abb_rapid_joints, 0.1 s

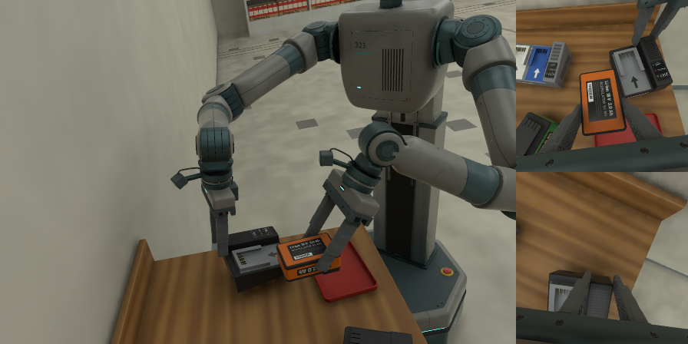R joints 80 13 -74 64 65 -95 -103, 782 -101 98, 15 -9 -98, -50 -87 0, 44. L joints 54 30 -41 105 -127 88 14, 715 129 128, 45 -35 -82, -60 -80 1, 75. Torso joints 733. Camera 1195 489 684, -61 -62 -50, -63 76 -16
T_ROB_R: MoveAbsJ [79.7,13.4,-74.1,63.9,64.8,-95.0,-102.9], vmax, fine, tool0;
T_ROB_R: g_MoveTo 43.6;
T_ROB_L: MoveAbsJ [53.5,30.0,-41.5,104.9,-126.8,87.8,14.1], vmax, fine, tool0;
T_ROB_L: g_MoveTo 74.6;
Set_torso [732.7];

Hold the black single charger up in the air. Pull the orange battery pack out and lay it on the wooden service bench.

T_ROB_R: MoveAbsJ [78.7,13.5,-74.4,63.9,64.7,-93.9,-102.9], vmax, fine, tool0;
T_ROB_R: g_MoveTo 33.6;
T_ROB_L: MoveAbsJ [56.7,25.4,-44.2,91.1,-126.3,83.9,5.2], vmax, fine, tool0;
T_ROB_L: g_MoveTo 64.6;
